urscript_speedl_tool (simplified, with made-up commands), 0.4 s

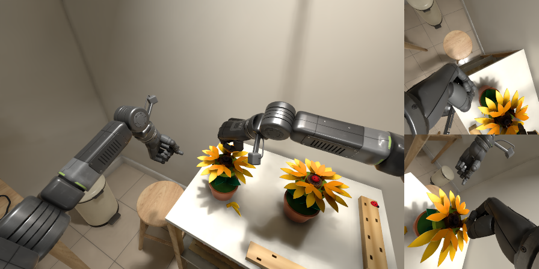R 91 435 462, 8 93 35, -90 -9 43, 0, tips 31 55 85, 17 52 126, 6 44 82, -11 42 80, -25 40 76. L -78 478 475, 83 55 -3, 50 -77 -39, 0, tips 21 -44 80, 18 -47 124, 6 -44 74, -10 -40 67, -22 -39 60. Base. Head -16 39. Camera 1464, 0 64 77, 100 0 0

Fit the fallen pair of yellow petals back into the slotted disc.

right: speedl(in_tool([-0.004, 0.000, 0.005, 0.03, 0.03, -0.03]), a=5)
right: rq_move(255)
right: set_thumb([-0.003, -0.003, -0.003])
right: set_index([-0.002, -0.001, 0.001])
right: set_middle([0.000, -0.001, -0.003])
right: set_ring([0.000, 0.001, -0.010])
right: set_little([0.001, 0.002, -0.007])
left: speedl(in_tool([0.000, 0.000, 0.000, 0.00, 0.00, 0.00]), a=5)
left: rq_move(255)
left: set_thumb([0.000, 0.000, 0.000])
left: set_index([0.000, 0.000, 0.000])
left: set_middle([0.000, 0.000, 0.000])
left: set_ring([0.000, 0.000, 0.000])
left: set_little([0.000, 0.000, 0.000])
set_base([0.000, 0.000, 0.000])
set_head([0.00, 0.00])
